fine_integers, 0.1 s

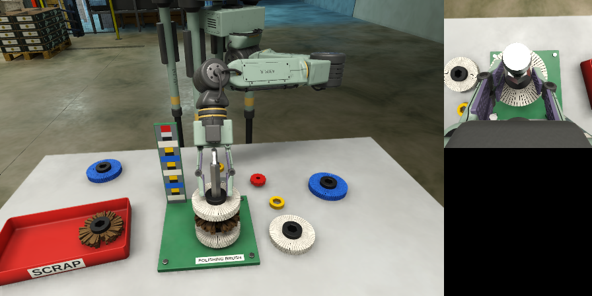R 654 -425 158, 46 -30 -84, -55 -84 0, 47. Base. Camera 1049 -675 563, -69 47 -54, 58 82 -3
65369,-42479,15845,27461,-8168,8161,4686,0,0,0

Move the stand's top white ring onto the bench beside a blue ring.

65369,-42482,16145,27447,-8166,8189,3771,-11,8,-1
